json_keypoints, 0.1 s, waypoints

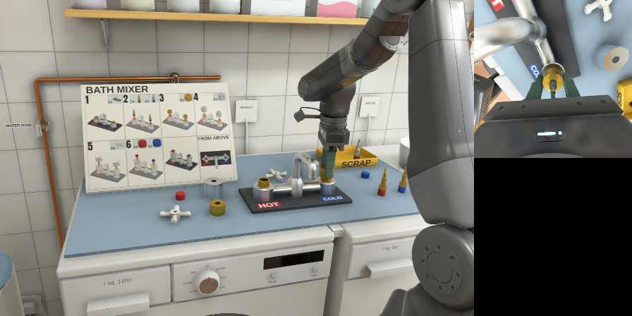R 422 -322 85, 0 0 -100, 56 -83 0, 39. Base. Camera 71 589 471, 54 -76 -36, -81 -59 3
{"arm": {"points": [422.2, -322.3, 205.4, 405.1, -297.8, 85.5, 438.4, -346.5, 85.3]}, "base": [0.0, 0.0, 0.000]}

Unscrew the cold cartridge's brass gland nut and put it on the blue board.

{"arm": {"points": [422.2, -322.4, 208.0, 407.9, -302.3, 88.0, 435.9, -342.7, 88.0]}, "base": [0.3, -0.3, 0.000]}
